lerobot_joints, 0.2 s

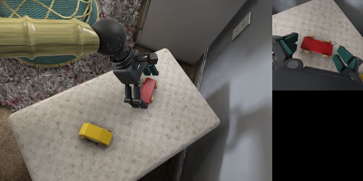R joints 72 22 80 101 42 50 51, 736 170 479, 43 43 -80, 71 -71 0, 112. Torso joints 380. Camera 919 -65 1054, -30 32 -90, 44 88 17
{"j1.pos": 72.4, "j2.pos": 22.2, "j3.pos": 79.7, "j4.pos": 100.7, "j5.pos": 41.6, "j6.pos": 49.6, "j7.pos": 50.8, "grip.pos": 100, "t1.pos": 380.5}

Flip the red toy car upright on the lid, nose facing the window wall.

{"j1.pos": 71.9, "j2.pos": 21.7, "j3.pos": 79.8, "j4.pos": 99.8, "j5.pos": 41.2, "j6.pos": 49.2, "j7.pos": 50.6, "grip.pos": 100, "t1.pos": 380.6}
